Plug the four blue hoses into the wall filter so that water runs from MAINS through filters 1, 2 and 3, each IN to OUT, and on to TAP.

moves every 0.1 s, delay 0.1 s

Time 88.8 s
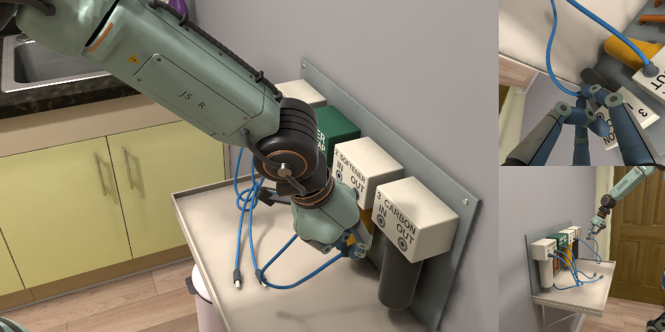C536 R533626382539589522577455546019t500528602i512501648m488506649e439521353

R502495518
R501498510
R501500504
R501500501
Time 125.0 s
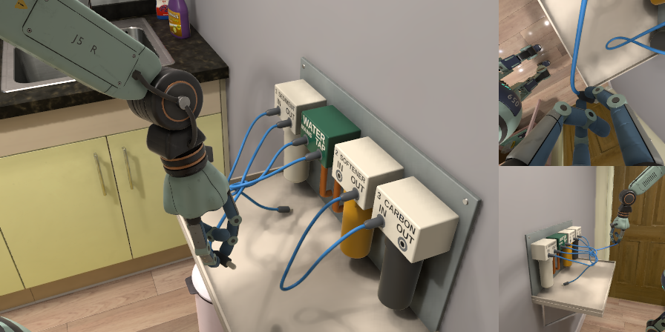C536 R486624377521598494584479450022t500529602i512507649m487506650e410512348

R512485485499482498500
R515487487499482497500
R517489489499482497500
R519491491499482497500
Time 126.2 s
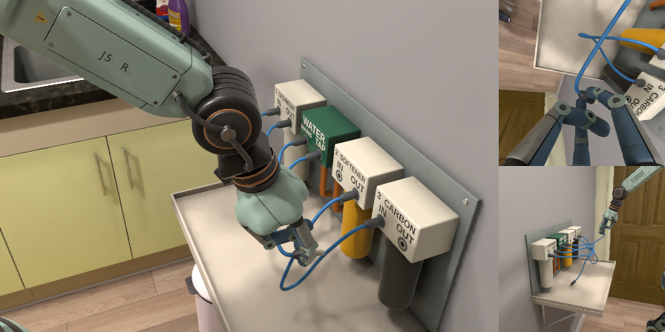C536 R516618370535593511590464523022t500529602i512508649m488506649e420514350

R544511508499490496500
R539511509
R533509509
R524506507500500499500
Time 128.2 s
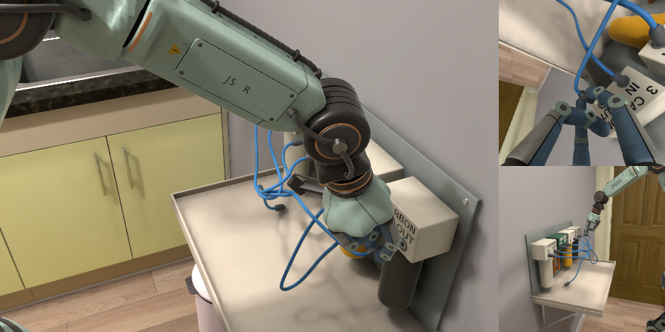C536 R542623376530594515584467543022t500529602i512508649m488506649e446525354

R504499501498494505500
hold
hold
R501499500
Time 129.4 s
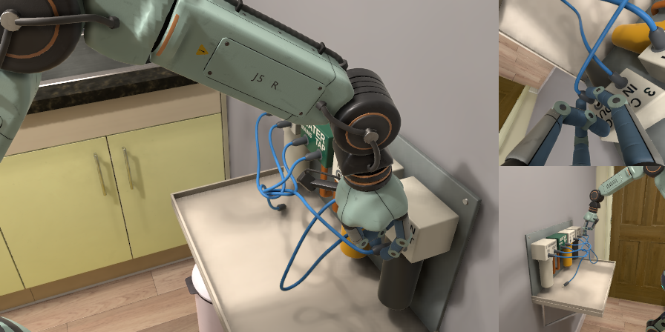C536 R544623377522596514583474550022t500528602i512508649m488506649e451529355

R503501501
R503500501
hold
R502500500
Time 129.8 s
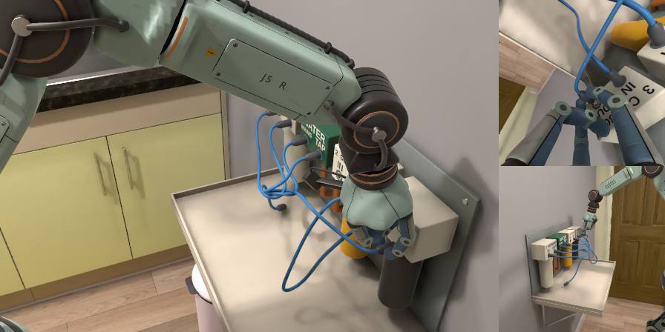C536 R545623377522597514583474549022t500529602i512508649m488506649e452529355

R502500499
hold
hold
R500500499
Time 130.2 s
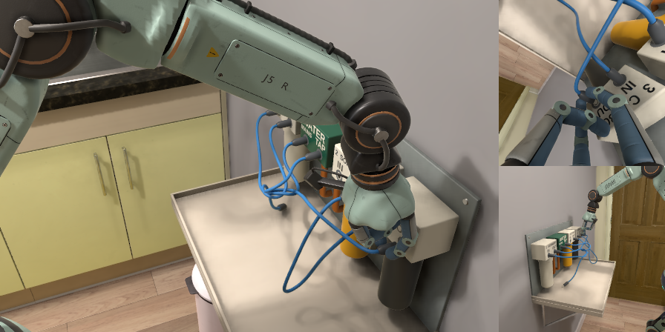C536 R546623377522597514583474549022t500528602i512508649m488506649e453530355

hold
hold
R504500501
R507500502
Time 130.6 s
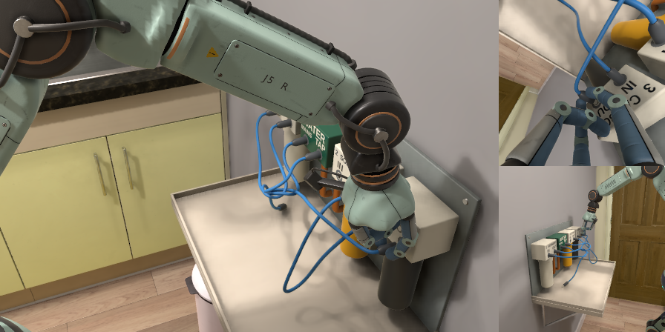C536 R546623377522597514583474549022t500529602i512508649m488505649e453530355

R508500503
R508500503
R506501502
R504500501
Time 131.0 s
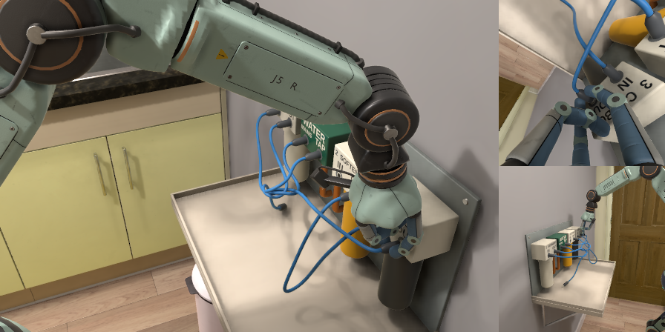C536 R548623378522597514583474549020t500528602i514504649m489502648e455531356

hold
hold
hold
hold
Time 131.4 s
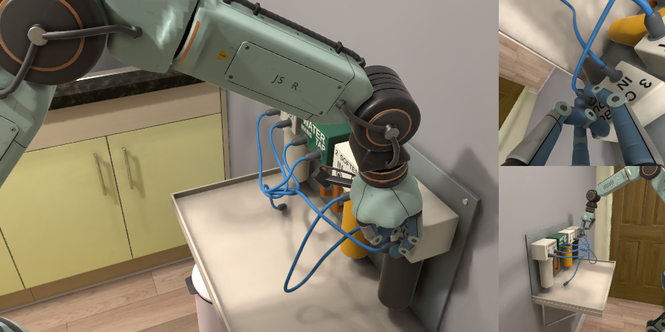C536 R548623378522597514583474549020t500528602i514504649m489502648e455531356

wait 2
Rt500499498i506503501m494504500
Ri507504500
Rm494504500
R501501500i504503500m493504500
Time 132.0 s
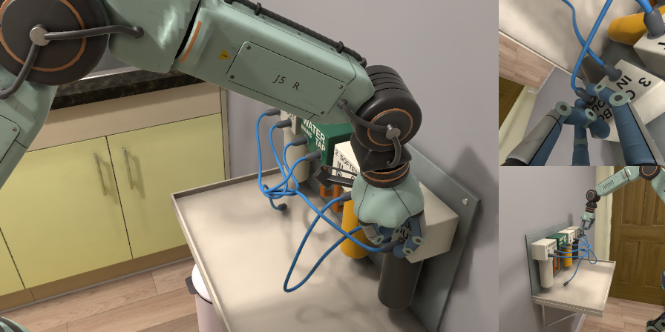C536 R549623378522597514583474549026t500528600i518507649m485505648e455532356

Rt500500501i500502499m496504500
Ri498501499m495506499
Rt500501502m499503500
Ri498499500
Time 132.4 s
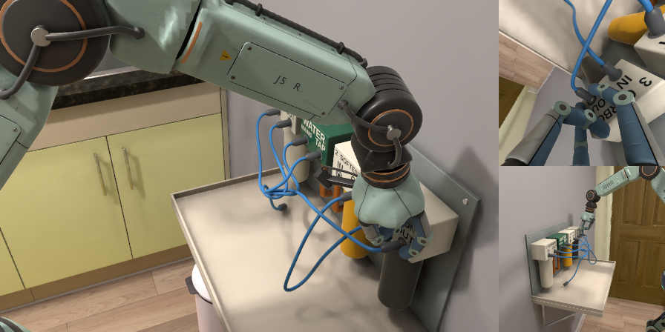C536 R549623378522597514583474549031t500528600i519509648m480509647e455532356

Rm502500501
Rt500500503m504499501
Rt500499505m505498501
Rt500498507m505498501
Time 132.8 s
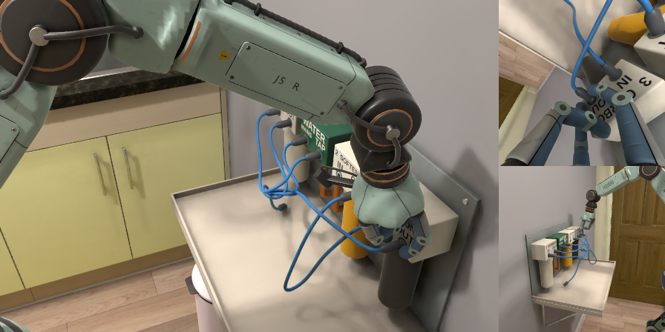C536 R549623378522596514583474549029t500529601i517508648m482508649e455531356

R500501501500500500500t500497507m504499499
R497503500502502495500m502500498
R492506499504505491500t500497503m496502499
R490506498505507488500t500498499m496502499
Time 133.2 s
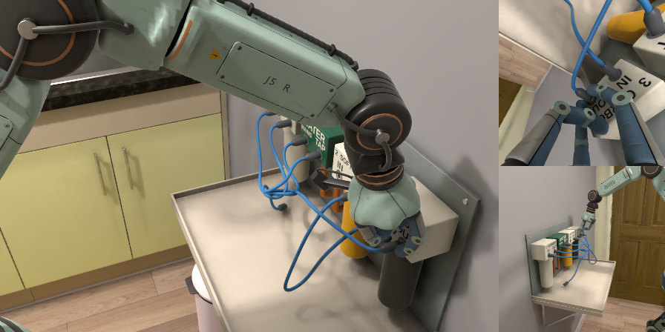C536 R548624378530594516582466545025t500526607i517508648m485507647e451528355

R490504498506507487500t500501496i501501499
R492503498505505490500t500502497i501502498m499502499
Ri501502499
Rt500501499
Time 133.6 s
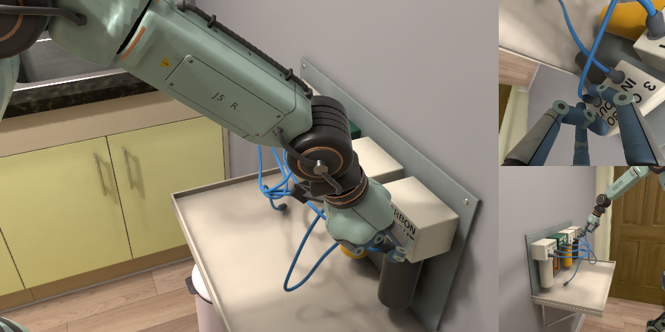C536 R545625377544588519580452536029t500528603i518509647m482509646e445524354

R500500500500500500500
R497501500502502497500i500501500
R494502499504504492500
R494502497
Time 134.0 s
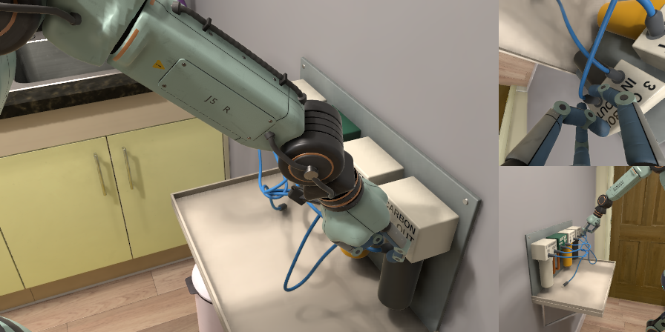C536 R545625377547586521579448534030t500528602i518510647m482510646e444524353

hold
hold
hold
hold
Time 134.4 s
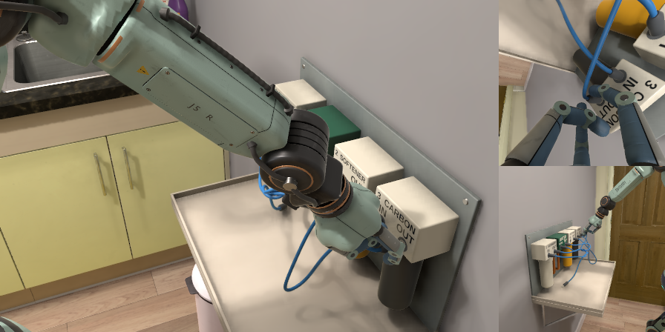C536 R544626377551584521577445532030t500528602i518510647m482510646e442523353

Ri497498499m503499500
Ri488493495m511494496
Rm511494496
Ri489494495m511494495
Ri490494495m510494495
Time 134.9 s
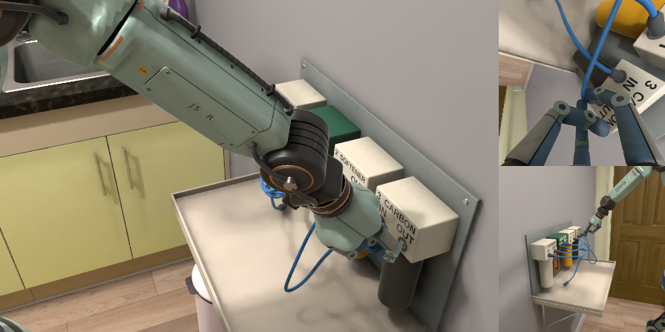C536 R544626377551584521577445532019t500528602i511506644m490505644e442523353

Ri489494494m510495495
Ri488494493m510495495
Ri487495492
hold
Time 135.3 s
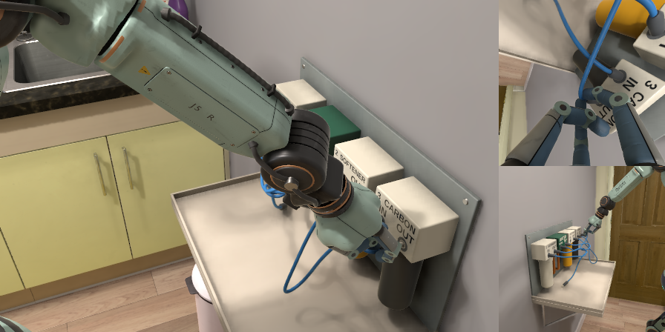C536 R544626377551584521577445532016t500528602i510504644m491503643e442523353

Rt500500498m509497496
Rt500500497i488496493
hold
R500499500
R504498500
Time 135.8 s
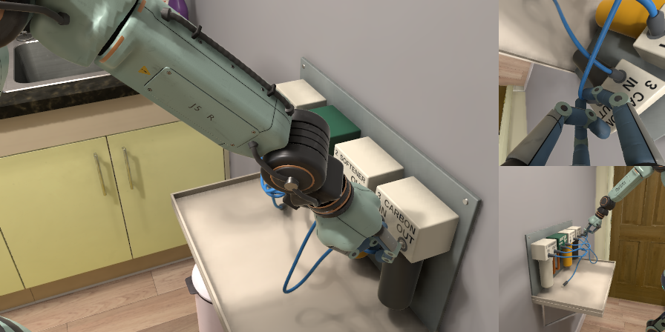C536 R544626377551584521577445532016t500528599i510503644m491503644e442523353

R507498500
R510498501
R511499503t500500502
R512499505500500500500t500500503i488502495m508503498
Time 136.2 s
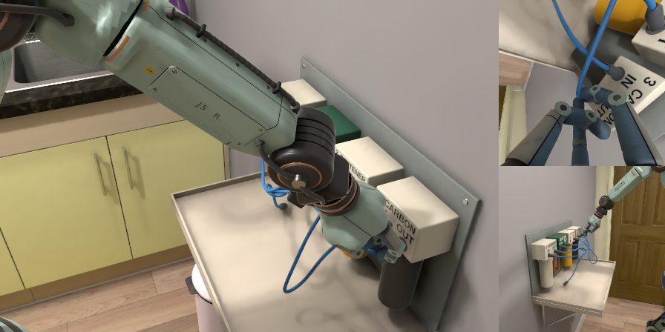C536 R546625377550584521577445532015t500528599i510499643m492498642e444524353

R513500505t500500502i489504496m507505499
R514500505t500500499i490507498m506508501
R513500505t500499497i490508498
R512500504i487506497m509507500
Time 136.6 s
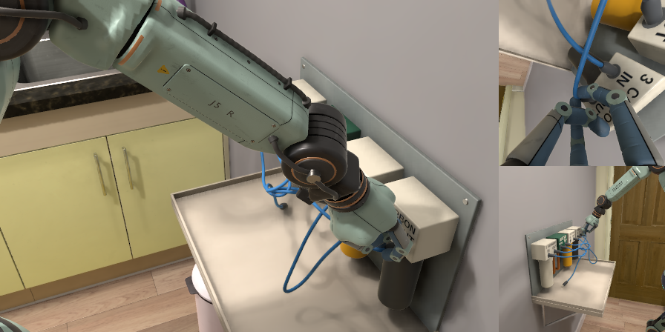C536 R549625378550584521578446532018t500528601i510493640m492493640e446525354

hold
hold
hold
R505502502
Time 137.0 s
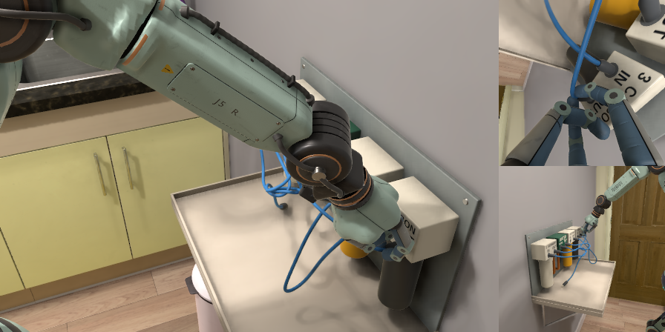C536 R550624379550584521578446532021t500527599i510490639m492489639e447525354

R501502500
R498502499
R497502498
R495502498
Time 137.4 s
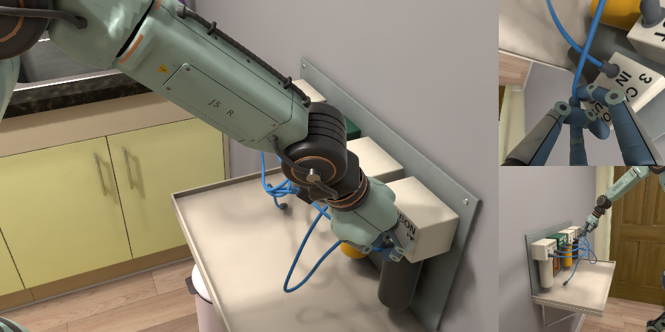C536 R548624378550584521578446532016t500527599i510495642m492494641e445524353

R494501498i486503495m509504498
R496501498i486500493m510501496
Ri485497491m512499494
Ri484496490m512497493
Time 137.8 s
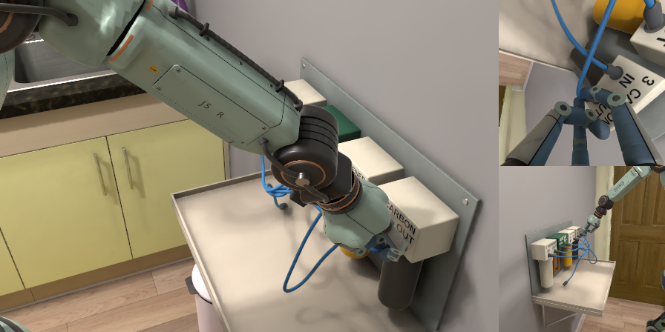C536 R546625377550584521577445532014t500527599i510501644m492500644e444523353

Rt500501501i484495490m513497493
Ri506503499m493504500
Rt500501502m494504500
Rt500501502i506504499
Ri506505500m493505501
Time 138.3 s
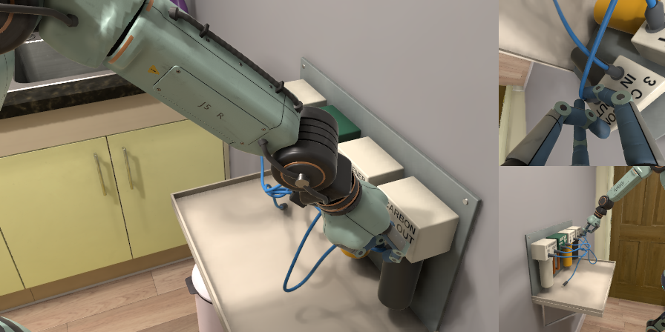C536 R546625377550584521578445532021t500528601i514503643m488502643e444524353

Rt500499498i506506502m493507502
Ri503505503m495506502
Rm498504502
Ri499502502m500502502
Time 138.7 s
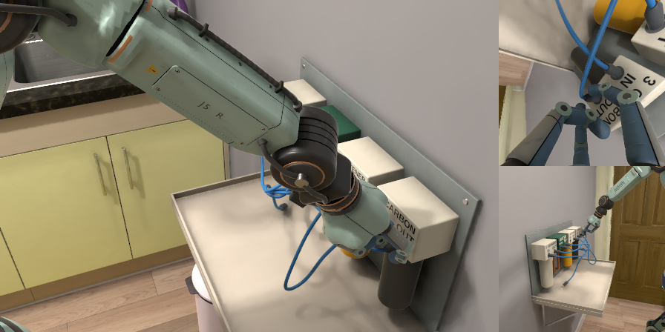C536 R546625377550584521577445532031t500527599i519509646m481510646e444523353

hold
Rt500500501
Rm501500500
Rt500501502
Rt500501502
R499499500t500501502
R493494502
R485488506
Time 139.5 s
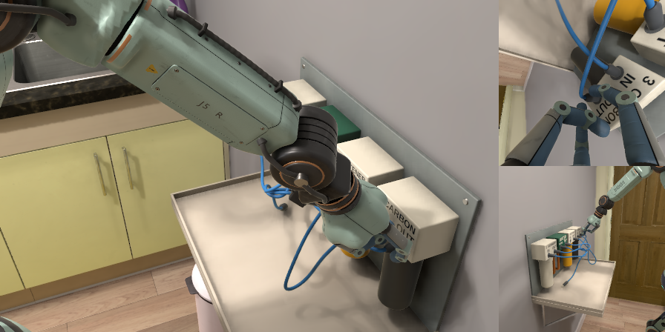C536 R546624377550584521578445532031t500528602i518510646m482510647e443523353

R475485516499499500500
R467486527498498500500
R465490535495496499500
R465494539494494498500
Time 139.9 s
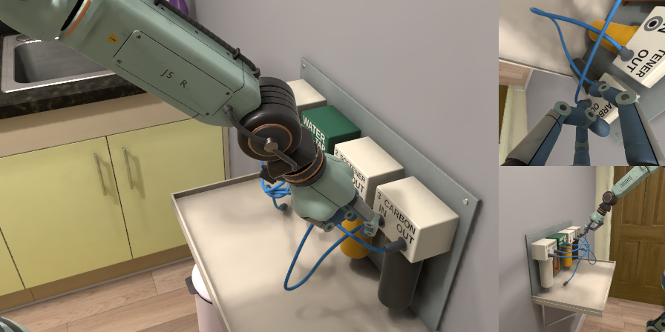C536 R532618388551584519576446536031t500528602i518510646m482510647e431518354

R465496541493493498500
R465497542492493499500
R466499543491493499500
R466500544491492499500
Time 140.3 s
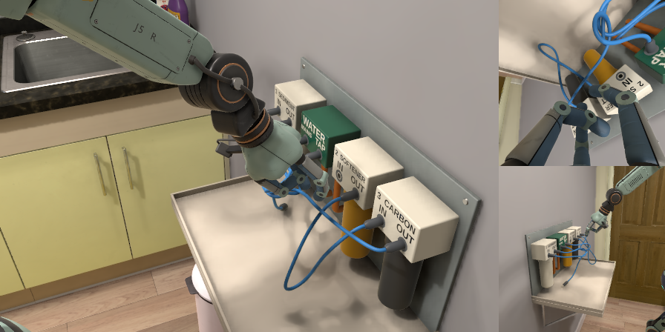C536 R516617406552584514570449550031t500529602i518510646m482510647e424516357

R467502543492492499500
R467503542492493499500
R467504543492493499500
R468505543491492499500
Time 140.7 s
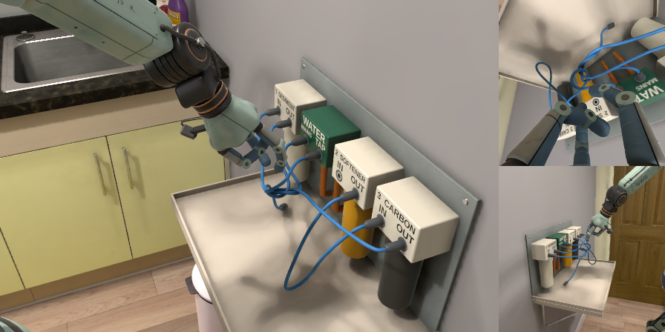C536 R501618424553585508562455564031t500529602i518510646m482510647e422516363

R469508542490491499500
R468512542489490500500
R470517540488489500500
R473522537486488500500
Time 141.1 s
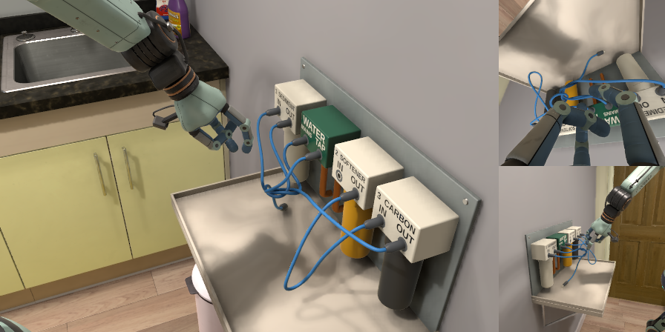C536 R487623442553585502551467579031t500529602i518510646m482510647e424520376

R479526529486487500500
R485530521486487500500
R492534512486488501500
R498536506486488502500
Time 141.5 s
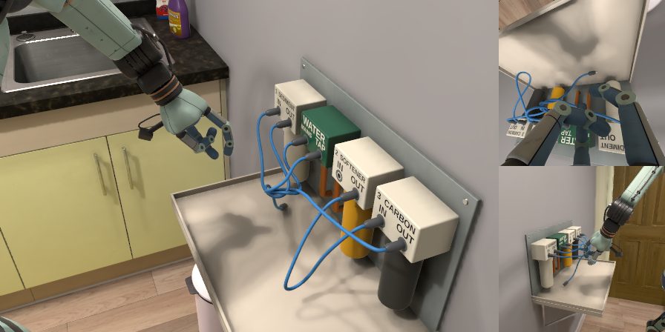C536 R479636452554584493535486593031t500529602i518510646m482510647e426529392

R505536504486487502500
R512535505486487502500
R521533509486488502500
R529531512487489502500
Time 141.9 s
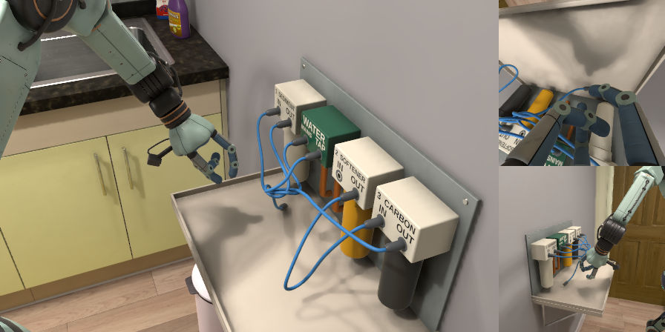C536 R483650454553583485519505598031t500529602i518510646m482510647e429537401

R537528514490492502500
R540524516493494501500
R538518515
R533512513499498500500
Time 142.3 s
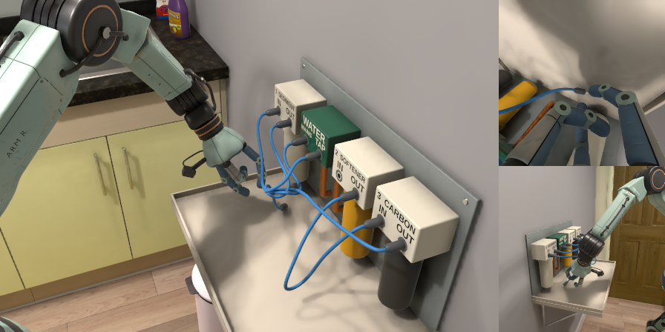C536 R499661460553582479508520598031t500529602i518510646m482510647e438552411

R525507510
R518504507
R509502504
R503500501
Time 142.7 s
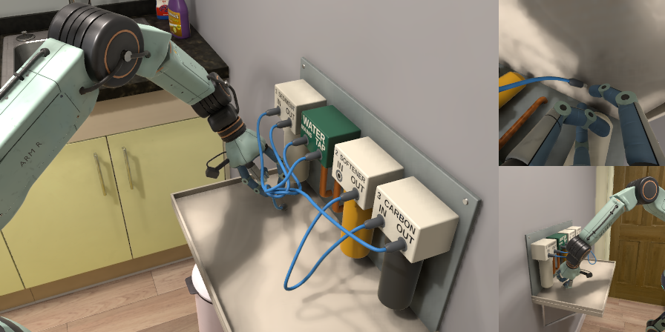C536 R509664464553582479507521598031t500528602i518510646m482510647e443562414

R501500500
hold
hold
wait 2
R501502493501501500500
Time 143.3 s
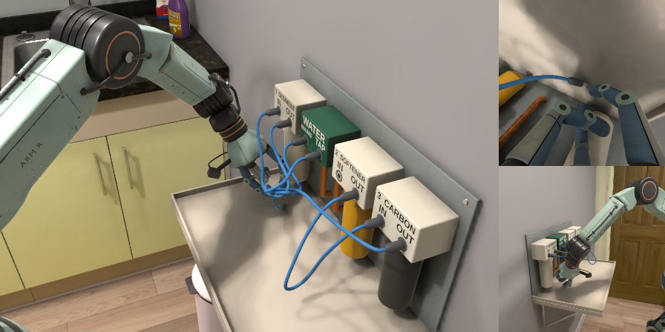C536 R509664464553582479507520598031t500529602i518510646m482510647e444562414

R503505485501502501500
R506508483501503503500
R507510485502503503500
R507510489501502502500
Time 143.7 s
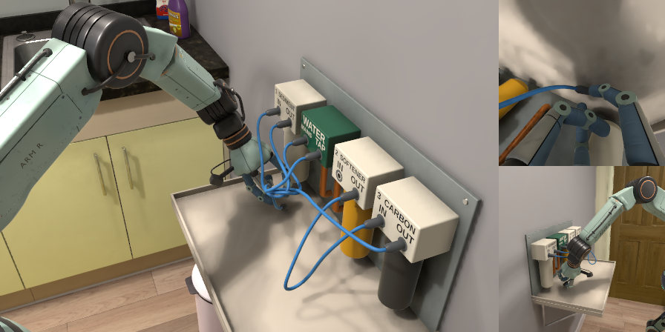C536 R511668458550584479510518598031t500529602i518510646m482510647e447561412

R505508494
R503505497
R501503499
hold
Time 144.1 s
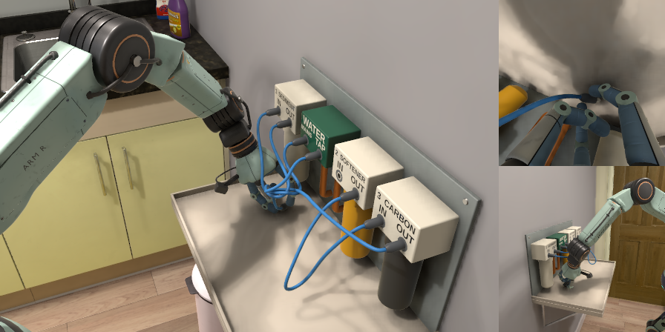C536 R513670456549584479510518598031t500528602i518510646m482510647e448562411

hold
hold
hold
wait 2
Ri494497500m507496500
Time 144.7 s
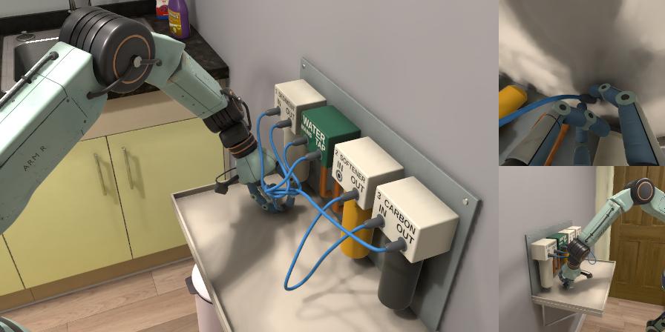C536 R513670456549584479510518598031t500528602i518510646m482510647e448562411

Ri494497501m506497501
Ri494497500m506497500
Ri493496499m507496499
Ri493496500m508496499
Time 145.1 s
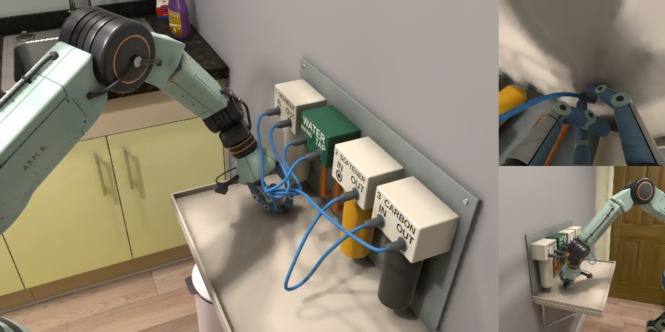C536 R513670456549584479510518598024t500529602i514508647m486508648e448562411

Ri493497500m508497499
Ri491498499m511497497
Ri487498496m515497494
Ri483498493m516497493
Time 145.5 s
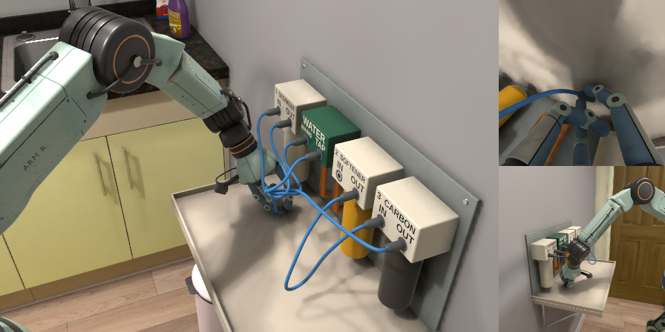C536 R513670456549584479510518598022t500528602i514506650m488505649e448562411

Rm515499493
hold
hold
R491495496
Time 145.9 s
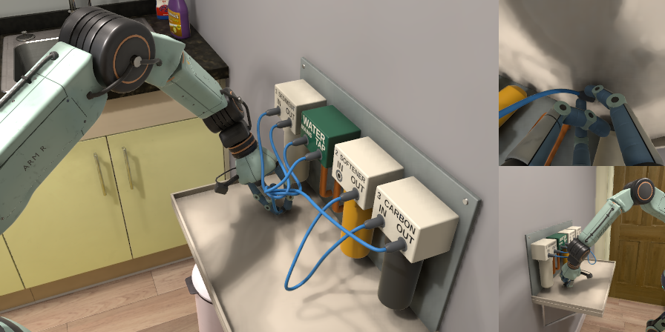C536 R513670456549584479510518598021t500529602i513506650m488505649e448562411

R480490492
R469483488
R461479485
R458475483
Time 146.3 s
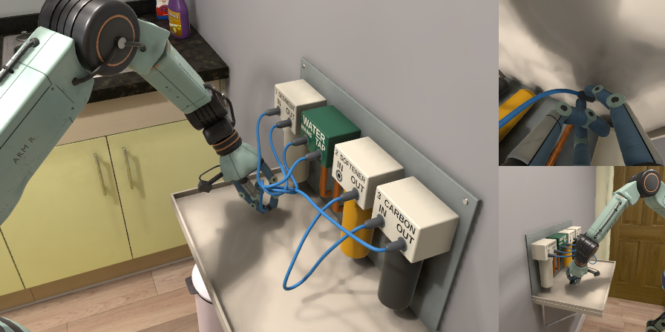C536 R503665452550584479510518598021t500529602i513506650m488505649e444555409

R456471482501501501500
R458467483502503500500
R461464484504506500500
R469462487508509500500
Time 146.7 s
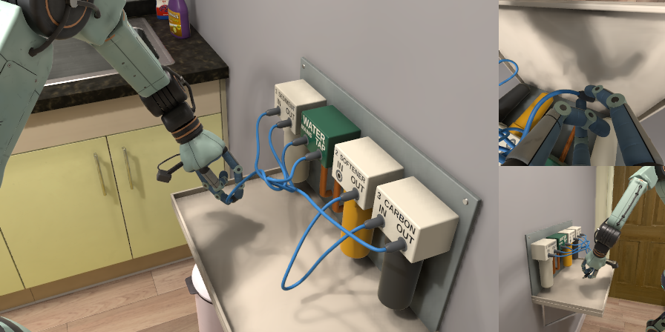C536 R482650444549585481514514598021t500529602i513506650m488505649e431535398

R477461490512512499500
R486462493513514499500
R495464496513514500500
R501468495514514500500
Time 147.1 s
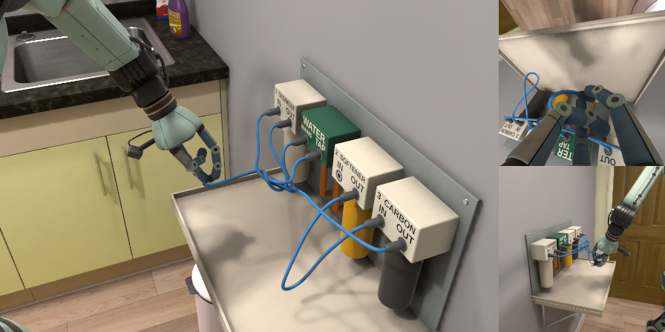C536 R475635440548587488530497595021t500529602i513506650m488505649e425526387

R504472491514514500500
R505476486513514501500
R507481482513514501500
R509486478513514501500
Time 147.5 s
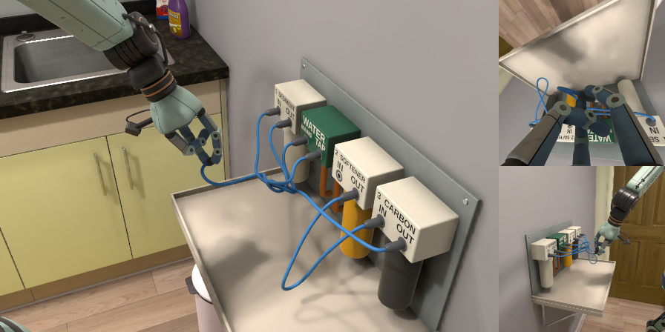C536 R477624436545589497549479585021t500529602i513506650m488505649e421519374

R511490473513514502500
R512495468512514502500
R515499465513514502500
R519501468513514503500
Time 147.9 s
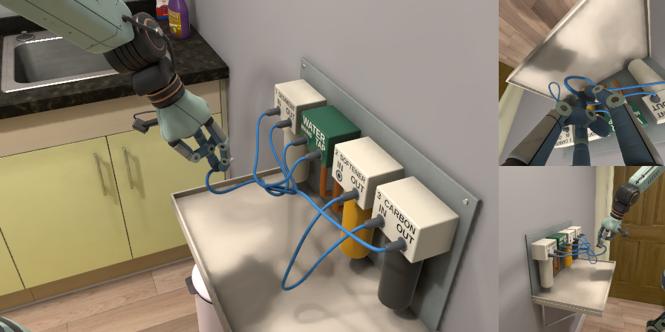C536 R482620424543590505566465566021t500529602i513506650m488505649e418515361

R525502473512514503500
R534504479512514503500
R542505487511513503500
R548505496507510503500
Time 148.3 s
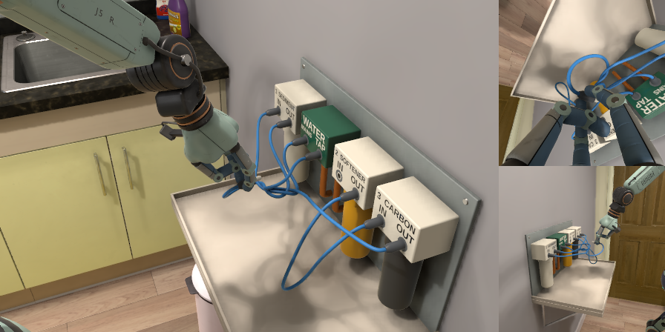C536 R495622413540591514580458543021t500529602i513506650m488505649e418514356

R550505504504506502500
R545504509
R537503510
R527503508500500499500
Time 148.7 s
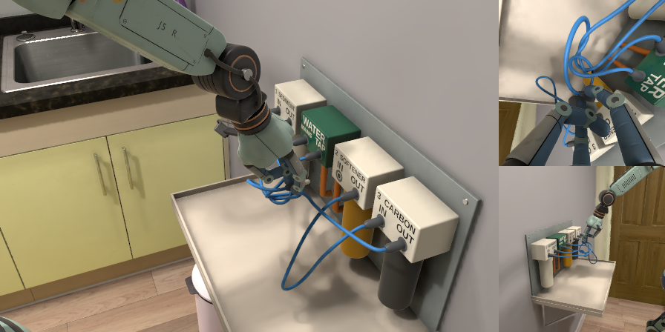C536 R516623416538591516584459535021t500529602i513506650m488505649e430519362

R518502507
R509501504
R503500501
hold
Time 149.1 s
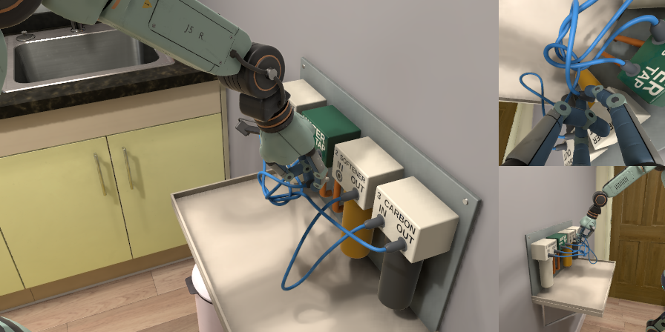C536 R523624418538591516584458535021t500529602i513506650m488505649e437522366

R500500500
hold
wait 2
R506498501499497503500
R511497503498494505500
